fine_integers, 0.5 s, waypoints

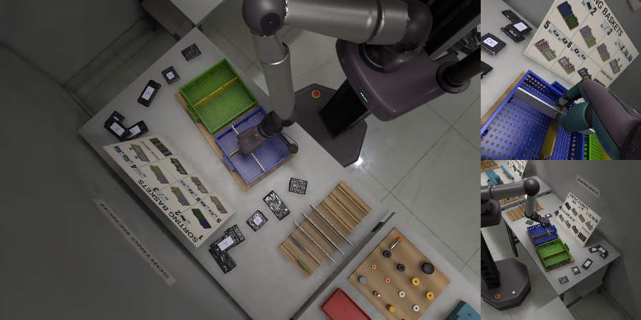R 479 32 856, 7 -6 -100, 99 11 6, 0, tips 15 39 124, 23 52 126, 7 53 125, -10 42 56, -22 42 51. Base. Camera 607 217 1972, -7 -15 -99, -89 45 0
47900,3169,85633,20340,22773,2,0,1522,3935,12375,2337,5166,12565,678,5266,12451,-999,4239,5603,-2187,4217,5098,0,0,0

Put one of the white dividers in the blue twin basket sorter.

47964,3334,85243,20429,23133,488,0,1727,5672,11652,2140,4102,12082,574,4559,12097,-1047,4191,5665,-2118,4133,5159,-1,-12,1
